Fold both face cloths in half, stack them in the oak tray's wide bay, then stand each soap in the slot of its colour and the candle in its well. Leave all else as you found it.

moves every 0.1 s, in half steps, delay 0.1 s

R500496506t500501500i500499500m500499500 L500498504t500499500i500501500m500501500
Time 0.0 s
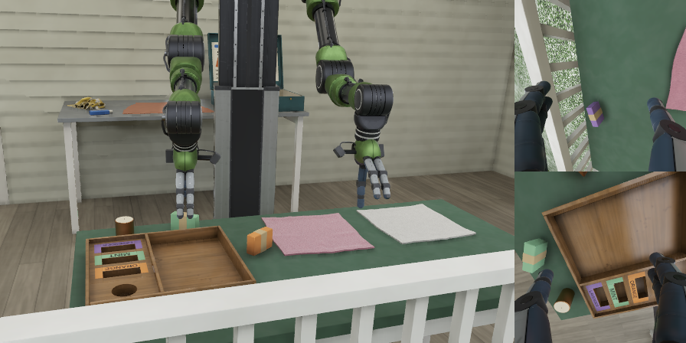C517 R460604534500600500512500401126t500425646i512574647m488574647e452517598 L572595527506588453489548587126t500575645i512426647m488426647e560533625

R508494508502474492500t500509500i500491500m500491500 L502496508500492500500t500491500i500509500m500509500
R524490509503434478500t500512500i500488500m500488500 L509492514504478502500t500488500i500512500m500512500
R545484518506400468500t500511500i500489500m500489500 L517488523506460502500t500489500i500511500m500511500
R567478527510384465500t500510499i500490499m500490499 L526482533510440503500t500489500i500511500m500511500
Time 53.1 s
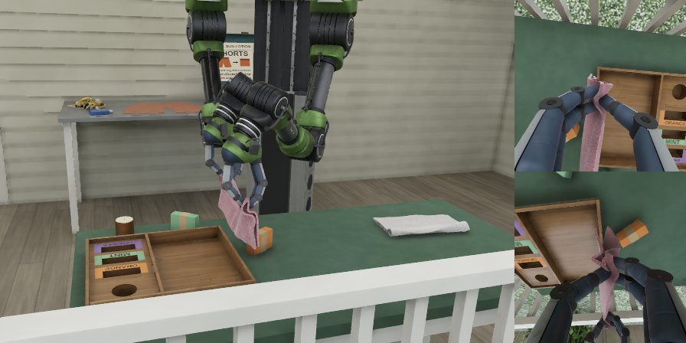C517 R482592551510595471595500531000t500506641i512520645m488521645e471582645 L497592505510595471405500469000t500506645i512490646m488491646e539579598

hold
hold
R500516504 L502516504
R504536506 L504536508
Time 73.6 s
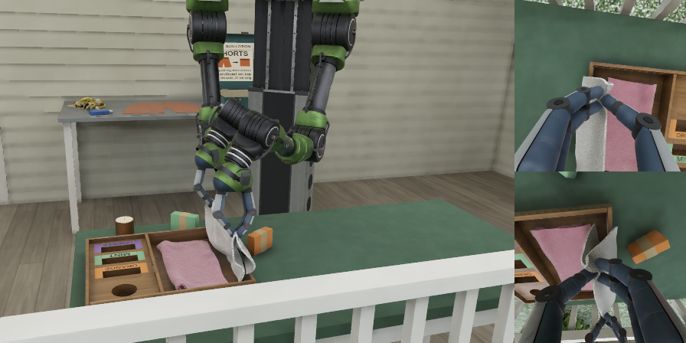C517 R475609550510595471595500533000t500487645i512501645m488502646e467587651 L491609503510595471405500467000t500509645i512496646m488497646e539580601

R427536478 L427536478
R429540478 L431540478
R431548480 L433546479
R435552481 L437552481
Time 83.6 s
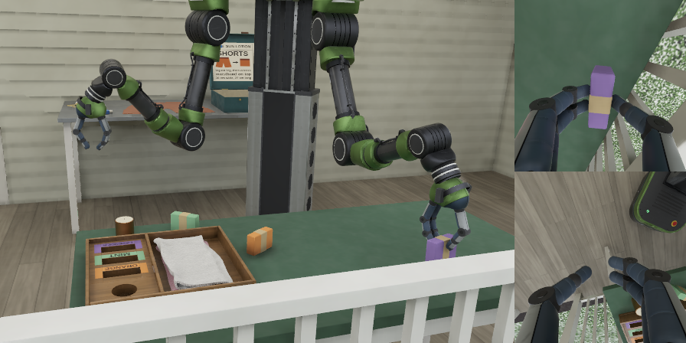C517 R373592628499600500600501509023t500480645i512519647m488519647e441592673 L610613511500600500555499417023t500520645i512480647m488480647e575583604

L347484522
L345494524502502502500
L345498524
L347500524502504502500
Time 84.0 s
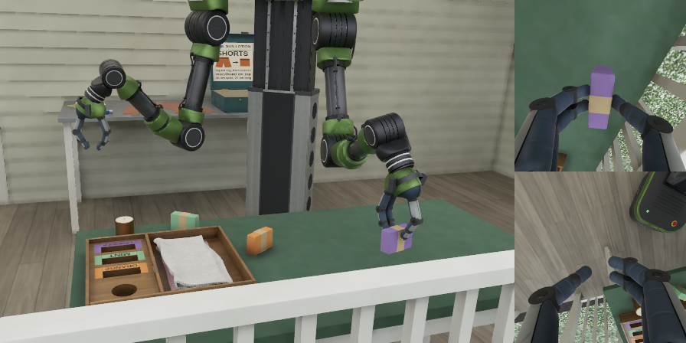C517 R373592628500600500600500509023t500480645i512519647m488519647e441592673 L583610515500600500554500416023t500520645i512480647m488480647e566586609

L347498522
L347500522
L347498522500502500500
L347498522
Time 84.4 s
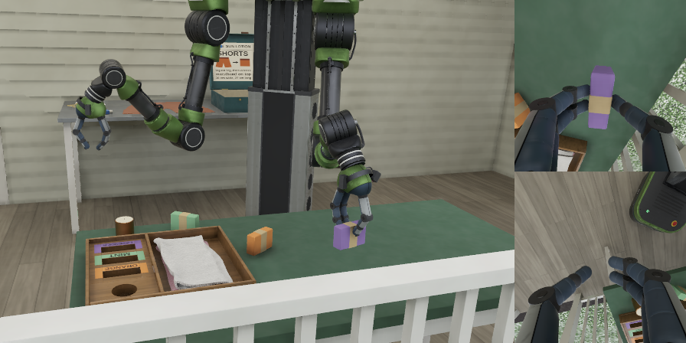C517 R373592628500600500600500509023t500480645i512519647m488519647e441592673 L556611518500600500553500415023t500520645i512480647m488480647e558588612

L347498522
L347498522500502502500
L347498524
L347498524500504502500
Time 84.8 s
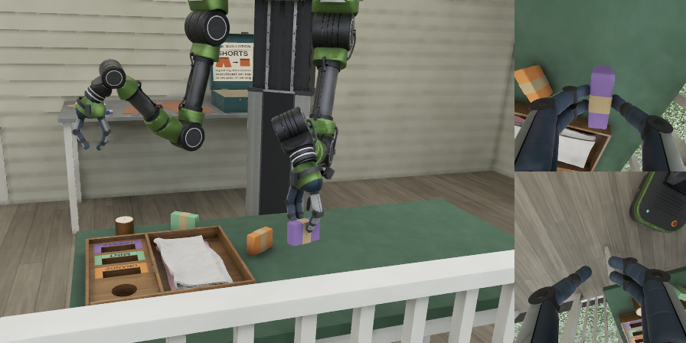C517 R373592628500600500600500509023t500480645i512519647m488519647e441592673 L529611522501600500552500415023t500520645i512480647m488480647e549587612

L347496522
L347498522
L349498522500502500500
L353498522
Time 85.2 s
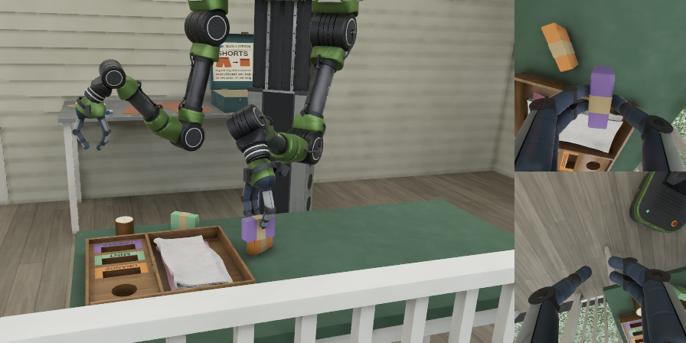C517 R373592628500600500600500509023t500480645i512519647m488519647e441592673 L502611526501600500551500414023t500520645i512480647m488480647e538584610

L363496521
L391496518500502502500
L421496514
L456498508
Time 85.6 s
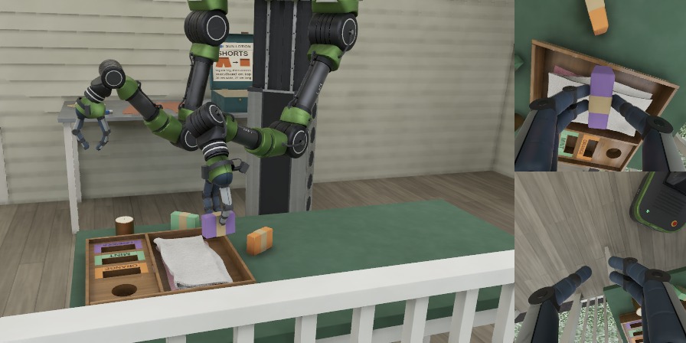C517 R373592628500600500600500509023t500480645i512519647m488519647e441592673 L479611529501600500550499414023t500520645i512480647m488480647e526578607

hold
hold
hold
hold
hold
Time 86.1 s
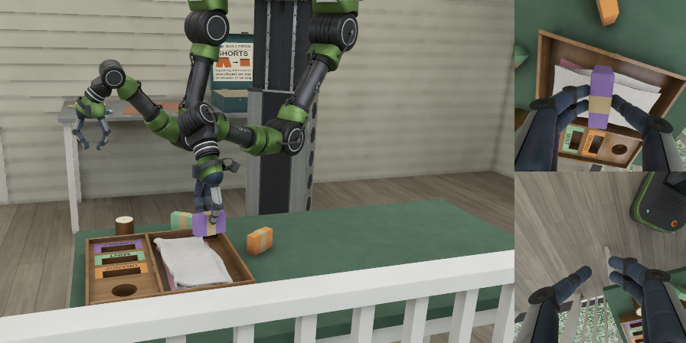C517 R373592628500600500600500509023t500480645i512519647m488519647e441592673 L475611530500600500550500413023t500520645i512480647m488480647e523576606

L504498500
L506498500
hold
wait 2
B501499499
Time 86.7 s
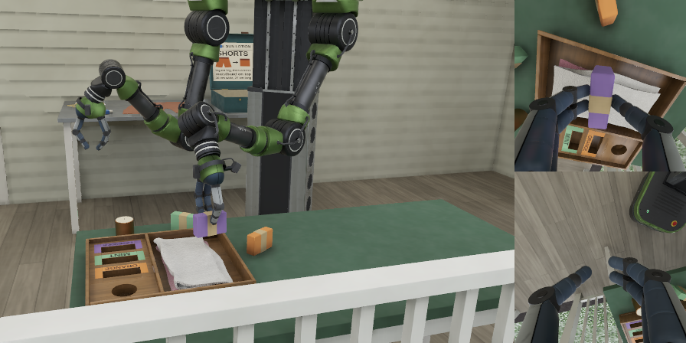C517 R373592628500600500600500509023t500480645i512519647m488519647e441592673 L475611530500600500550500413023t500520645i512480647m488480647e523577606

B506493491
B516483478
B527471465
B534463456
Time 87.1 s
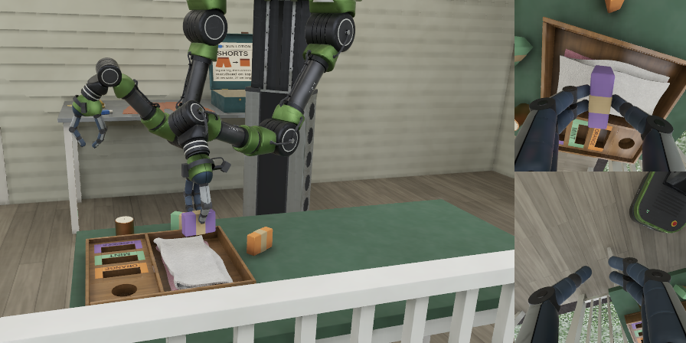C517 R366591632499600500600501505023t500480645i512519647m488519647e437592673 L464610530500600500546500411023t500520645i512480647m488480647e517577604

B535460453
R494502502500500498500 B532464457
B525472467
Lt500492498i500508497m500509497 B514485481
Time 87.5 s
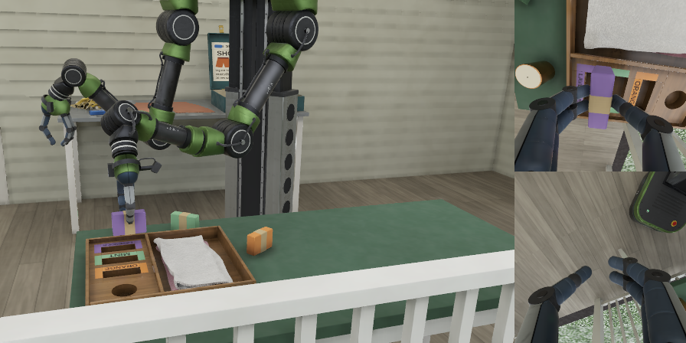C517 R337593645501600500600499492023t500480645i512519647m488519647e416592677 L421611530501600500534500406023t500520645i512480647m488480647e486576598

hold
hold
hold
hold
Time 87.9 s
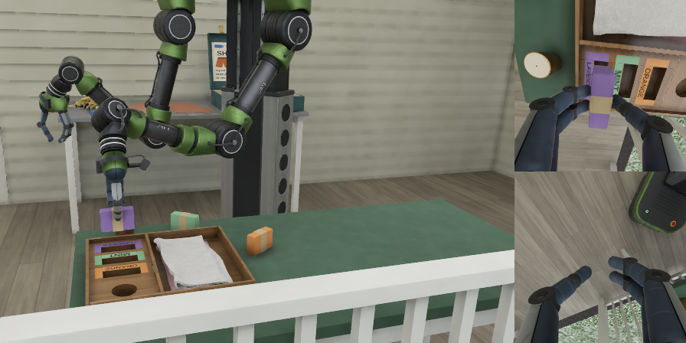C517 R336591648500600500599500490023t500480645i512519647m488519647e411592679 L418610532500600500533500405023t500521645i512481646m488481646e479577598

hold
hold
hold
hold
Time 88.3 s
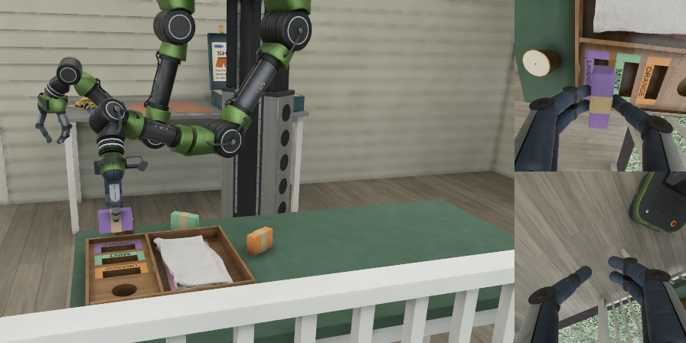C517 R334592648500600500599500490023t500480645i512519647m488519647e411591678 L416611531501600500532500405023t500521645i512481646m488481646e479576597

R508496502
hold
hold
hold
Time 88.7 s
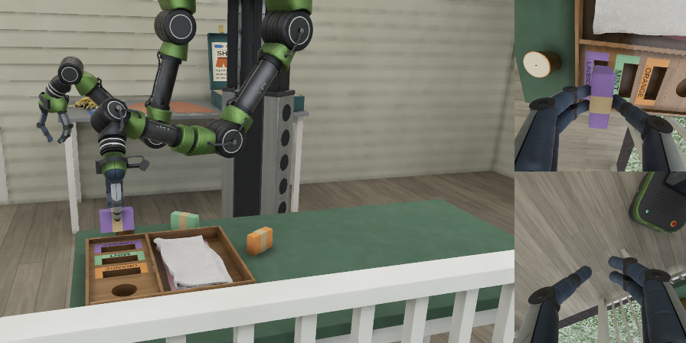C517 R335592648500600500599500490023t500480645i512519647m488519647e411592678 L417611531500600500533500405023t500521645i512481646m488481646e479577597

L502514504
L502532506500500502500
L502550506
L502556504
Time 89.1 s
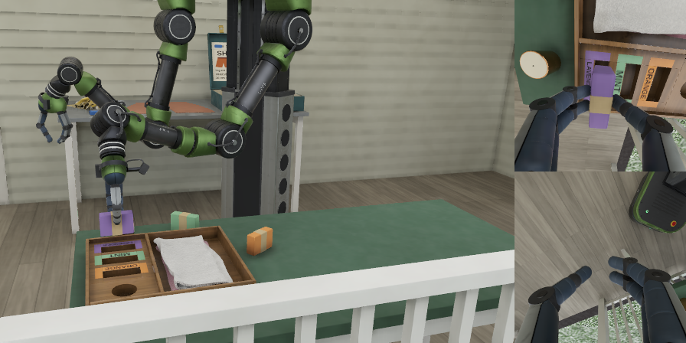C517 R335592648500600500599500490023t500480645i512519647m488519647e411592678 L417614532500600500532500405023t500521645i512481646m488481646e479577598

L502550504
L502540502
L502530502
L504526502
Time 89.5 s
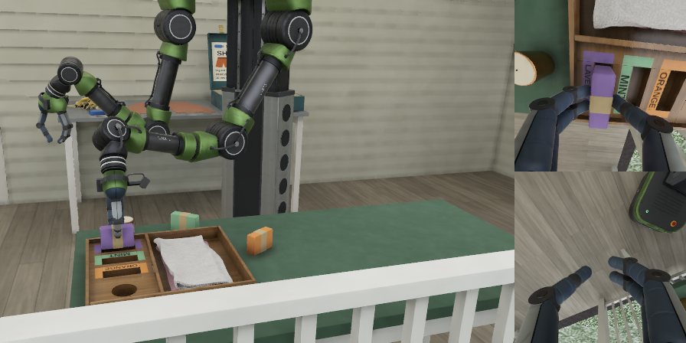C517 R335592648500600500599500490023t500480645i512519647m488519647e411592678 L417623532500600500532500405023t500521645i512481646m488481646e481578599

L504528502
L502528500
L502522500
hold
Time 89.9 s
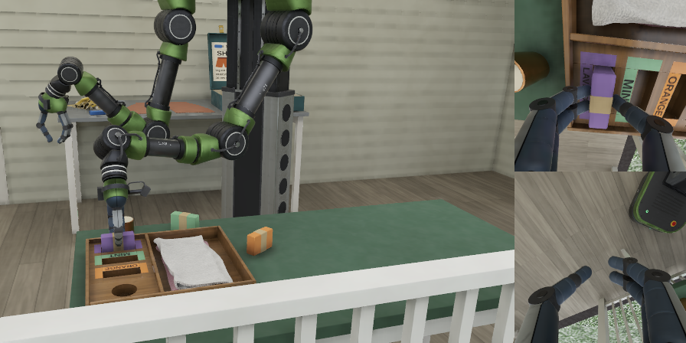C517 R335592648500600500599500490023t500480645i512519647m488519647e411592678 L417628532500600500532500405023t500521645i512481646m488481646e481579599

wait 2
Lt500493498i500505498m500506498
L504492502t500498499i500502499m500502499
L504474502t500501500i500499500m500499500
L504450504
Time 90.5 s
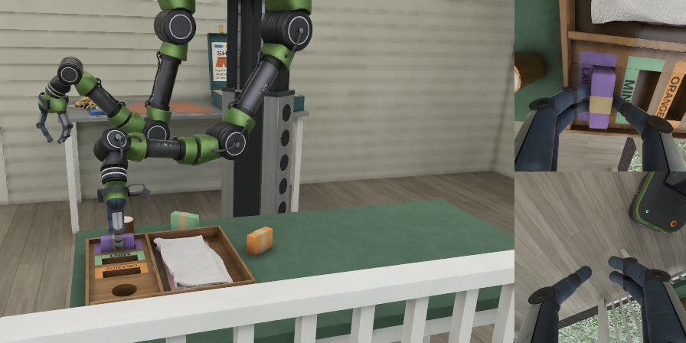C517 R335592648500600500599500490023t500480645i512519647m488519647e411592678 L417629532500600500532500405024t500521645i512480646m488480646e481579599

L513420517500502500500t500502500i500498500m500498500
L530404536500508500500t500503500i500497500m500497500
L556420569500526500500t500508500i500492500m500492500
L579448598500544500500t500508500i500491500m500491500
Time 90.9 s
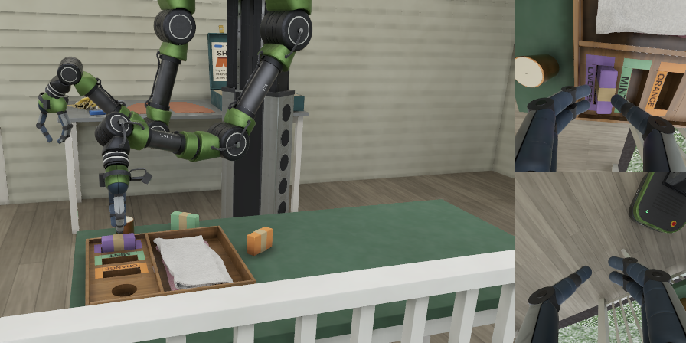C517 R335592648500600500599500490023t500480645i512519647m488519647e411592678 L419617535500600500531500405028t500524645i512478646m488478646e483580601

L594478617500554500500
L599492623500554498500
L599500625500554498500
L597504623502554498500m500499500
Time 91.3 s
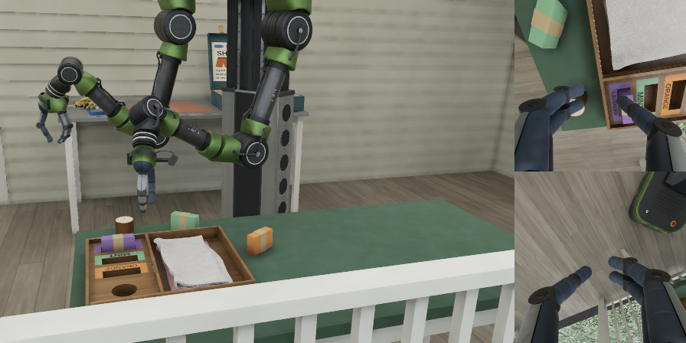C517 R335592648500600500599500490023t500480645i512519647m488519647e411592678 L433611553499600499504499400044t500532646i512470646m488470646e499590614

L592508615502550498500
L581516602502542498500
L558530571502528500500
L532540540
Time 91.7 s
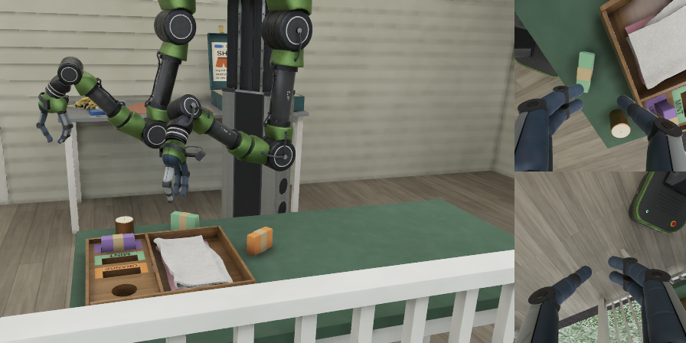C517 R335592648500600500599500490023t500480645i512519647m488519647e411591678 L449612573500600499474499403045t500532646i512470646m488469646e521594628

L513532515
L504518506
hold
hold
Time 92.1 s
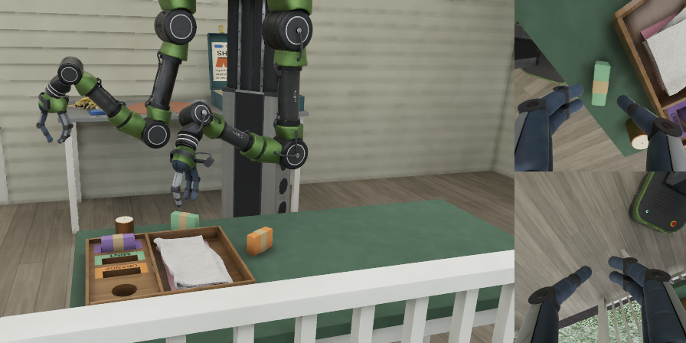C517 R335592648500600500599500490023t500480645i512519647m488519647e411591678 L453617578500600500468500405045t500532646i512470646m488469646e529594633

hold
L504516500500502500500
L504534500
L504550500
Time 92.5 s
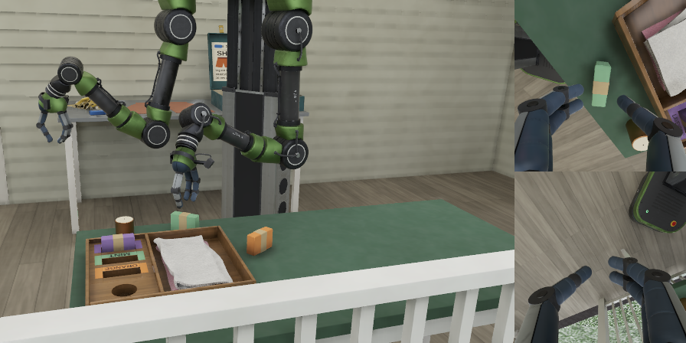C517 R335592648500600500599500490023t500480645i512519647m488519647e411591678 L453619578500600500468500405045t500532646i512470646m488469646e529594633

L502554500
L502552500
L502546500
L502530502
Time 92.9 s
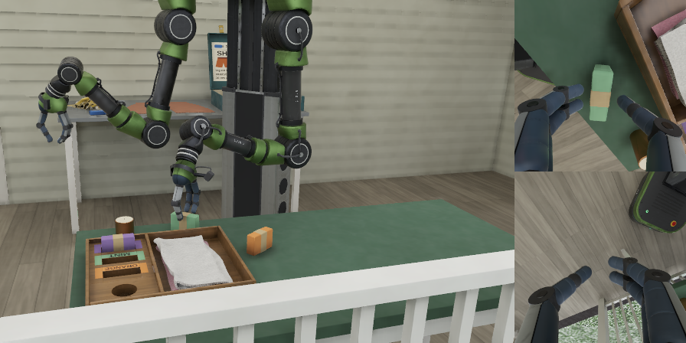C517 R335592648500600500599500490023t500480645i512519647m488519647e411591678 L453628578500600500467501406045t500532646i512470646m488469646e532594634

L502514502
hold
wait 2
Lt500495500i500504500m500505500
L502498500
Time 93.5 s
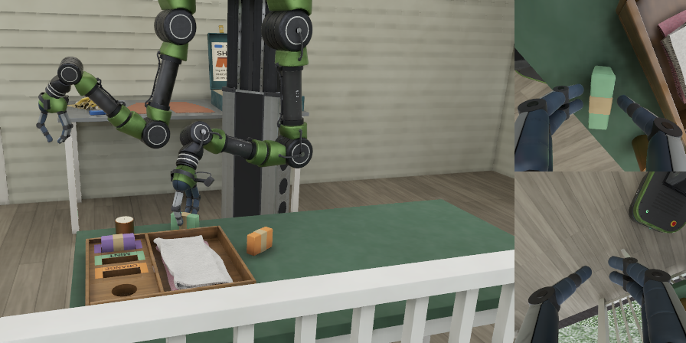C517 R335592648500600500599500490023t500480645i512519647m488519647e411591678 L453631578500600500467500406045t500532646i512470646m488469646e533594635

Lt500495500i500504500
Lt500495500i500504500m500505500
Lt500495500i500504500m500505500
Lt500495500i500504500
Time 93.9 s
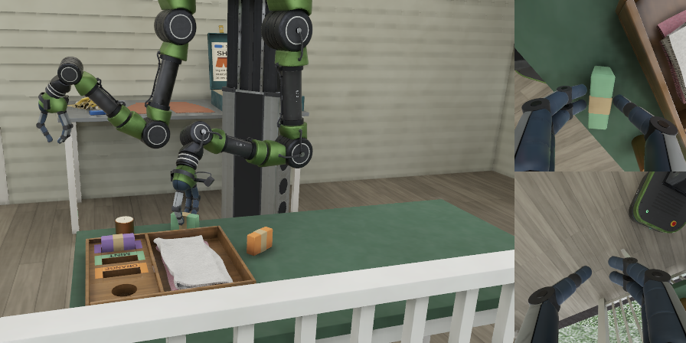C517 R335592648500600500599500490023t500480645i512519647m488519647e411591678 L453631578500600500467500406033t500525646i512474646m488475646e533594635

Lt500495500i500504500m500505500
Lt500495500i500504500m500505500
L502498502t500499500i500504500
Li500504501m500499500
Lt500496499i500501500m500502499
L502496500t500492498i500503499m500505499
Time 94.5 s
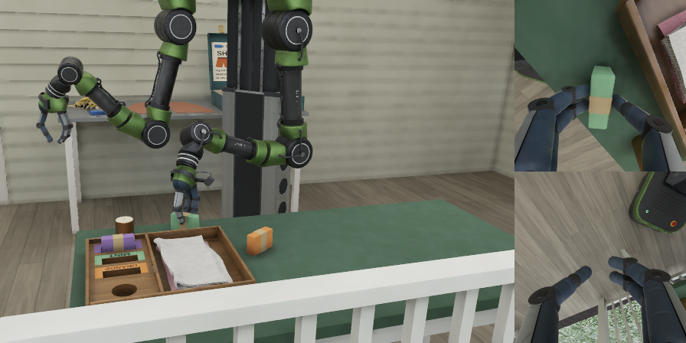C517 R335592648500600500599500490023t500480645i512519647m488519647e411591678 L453631578500600500467500406026t500522646i512479647m488479647e533594635

L502478500t500488496i500505498m500508498
L500452498i500507497
L493416488i500508497m500510497
L484394471500498500500
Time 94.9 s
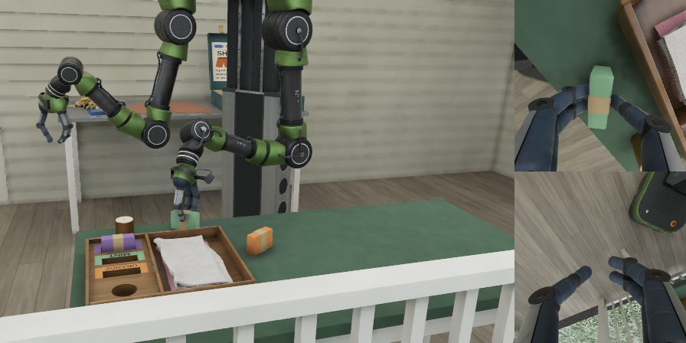C517 R335592648500600500599500490023t500480645i512519647m488519647e411591678 L453628578500600500467500406023t500519645i512479647m488479647e532594635

L468406434500482500500
L451436396500466500500
L437468371500454500500
L433484359500454500500
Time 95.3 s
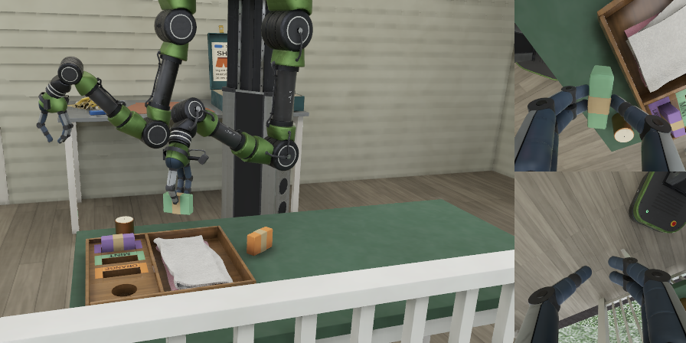C517 R335592648500600500599500490023t500480645i512519647m488519647e411591678 L448612568500600500476500403023t500519645i512479646m488479647e518594626

L433494359500454500500
L435496359498456500500
L435500361498452500500
L435502363498452500500
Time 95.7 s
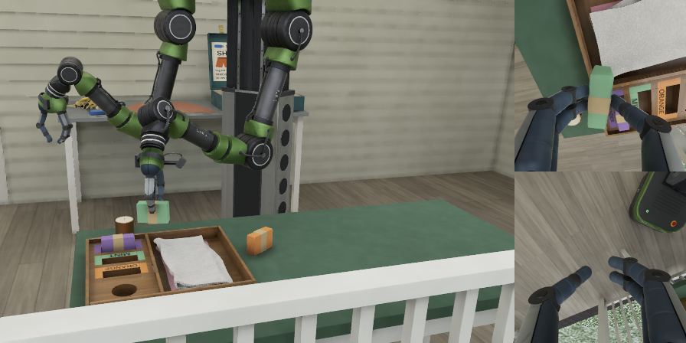C517 R335592648500600500599500490023t500480645i512519647m488519647e411592678 L436611543500600501504501400023t500519645i512479646m488479647e498588610

L441514373498458500500
L450526392498470500500
L468540432498482500500
L484548469
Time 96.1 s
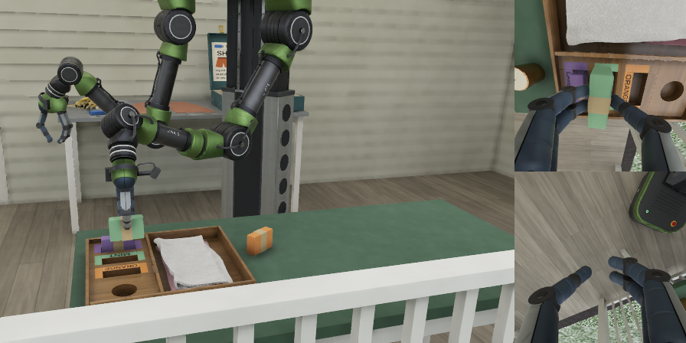C517 R335592648500600500599500490023t500480645i512519647m488519647e411592678 L425613521500600501529501404023t500519645i512479646m488479647e482577593

L498538494
L502520502498500502500
hold
hold
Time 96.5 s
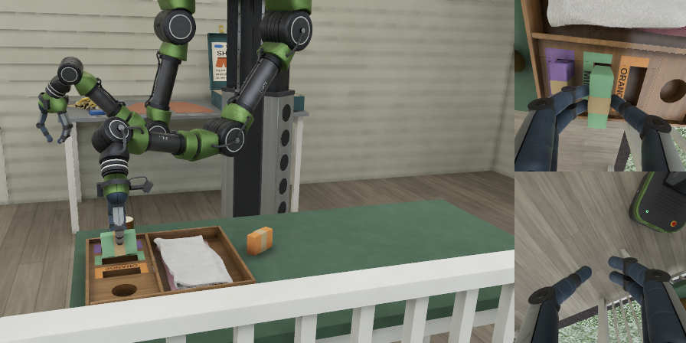C517 R335592648500600500599500490023t500480645i512519647m488519647e411592678 L422620516500600501532501405023t500519645i512479646m488479647e480574591

hold
L504506500500500504500
L504512500502502508500
L506518500
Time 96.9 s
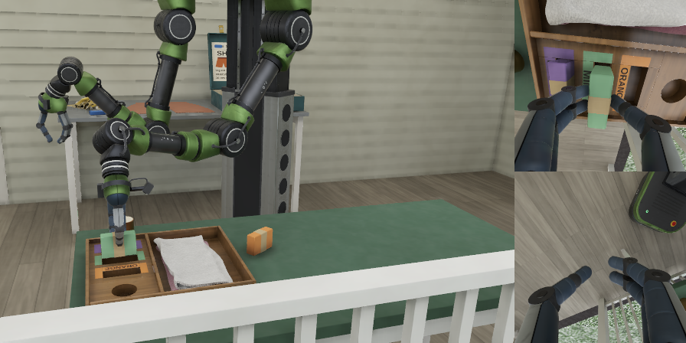C517 R335592648500600500599500490023t500480645i512519647m488519647e411592678 L422620516499600501532501405023t500519645i512479646m488479647e481574591

L504520500
L502524500
L502526502
L502526502
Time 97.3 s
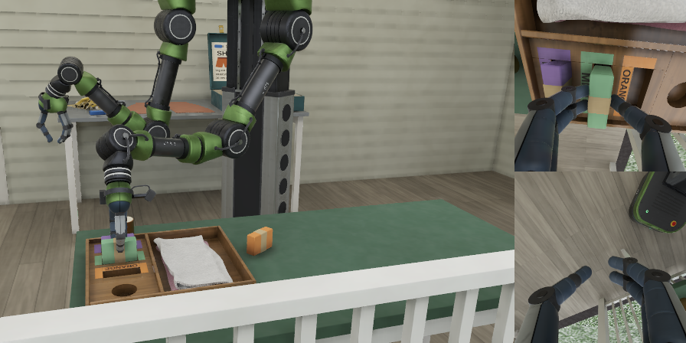C517 R335592648500600500599500490023t500480645i512519647m488519647e411592678 L423625516497600502531503405023t500519645i512479646m488479647e482575591

L502526502
L502518502
hold
hold
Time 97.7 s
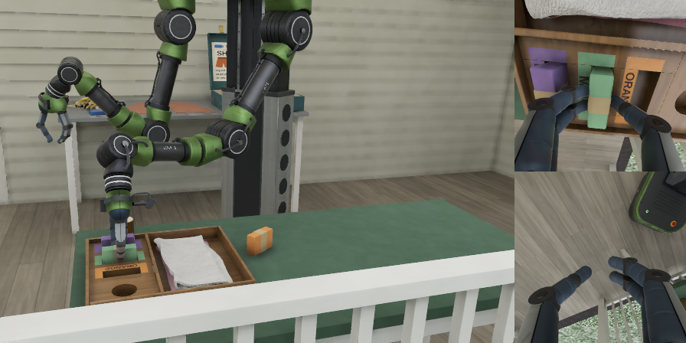C517 R335592648500600500599500490023t500480645i512519647m488519647e411592678 L423629516497600502531503405023t500519645i512479646m488479647e482576591

hold
Lt500495499i500504499m500505499
L502494500t500499500i500500501m500500501
L502478500t500501500i500498500m500498500
L504454502t500503500i500497500m500497500
L516424507t500504499i500496499m500497499
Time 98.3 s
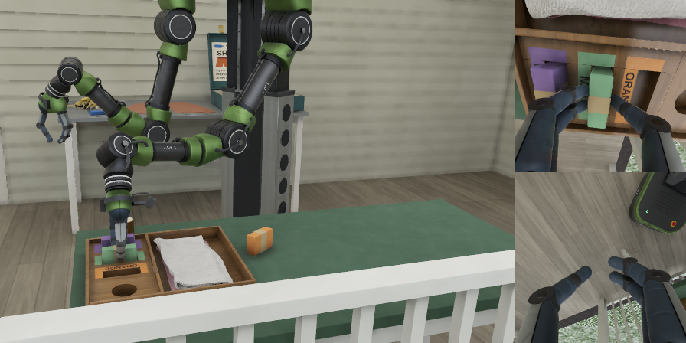C517 R335592648500600500599500490023t500480645i512519647m488519647e411592678 L423628516497600502531503405026t500520646i512478647m488478648e482576591

L535406514500498500500t500499500i500501500m500501500
L570418528502488500500t500508500i500493500m500494500
L602444543502478498500t500509500m500493499
L627472553502472498500m500493499
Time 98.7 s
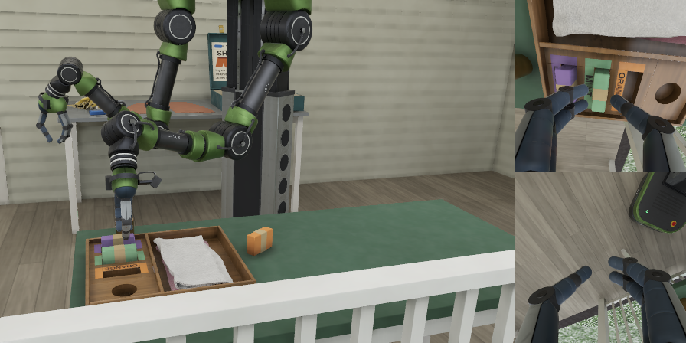C517 R335592648500600500599500490023t500480645i512519647m488519647e411592678 L428614518496600501533502406030t500523645i512475647m488476647e485578593

L637488555500470498500
L639496557500472496500
L641500557502472496500
L639502557502472496500
